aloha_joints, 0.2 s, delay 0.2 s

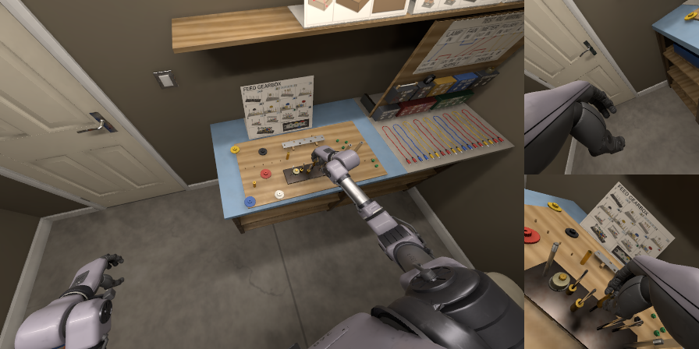R joints 0 35 88 27 -46 8, 500 -510 108, 10 -5 -99, 99 -11 11, 7, tips 15 37 125, 22 59 125, 5 57 126, -11 53 122, -30 54 109. L joints -9 36 122 26 -72 19, 441 389 206, 0 0 -100, -100 0 0, 44, tips 15 -18 124, 23 -76 126, 5 -76 125, -13 -76 122, -34 -77 109. Torso joints 797. Base. Head -29 62. Camera 216 -32 871, 41 -23 -88, -49 -87 0
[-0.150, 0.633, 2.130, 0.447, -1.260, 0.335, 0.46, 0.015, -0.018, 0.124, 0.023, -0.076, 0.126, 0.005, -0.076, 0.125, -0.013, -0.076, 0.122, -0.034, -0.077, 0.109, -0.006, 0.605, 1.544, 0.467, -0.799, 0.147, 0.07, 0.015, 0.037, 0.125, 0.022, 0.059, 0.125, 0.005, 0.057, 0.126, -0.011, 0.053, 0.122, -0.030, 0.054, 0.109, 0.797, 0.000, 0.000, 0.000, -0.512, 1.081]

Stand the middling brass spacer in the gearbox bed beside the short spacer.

[-0.151, 0.633, 2.130, 0.448, -1.260, 0.335, 0.46, 0.014, -0.017, 0.124, 0.024, -0.076, 0.126, 0.005, -0.076, 0.125, -0.014, -0.076, 0.122, -0.035, -0.077, 0.109, 0.022, 0.541, 1.421, 0.455, -0.713, 0.072, 0.00, 0.016, 0.048, 0.121, 0.022, 0.053, 0.123, 0.005, 0.052, 0.123, -0.012, 0.053, 0.122, -0.030, 0.054, 0.109, 0.797, 0.000, 0.000, 0.000, -0.510, 1.079]
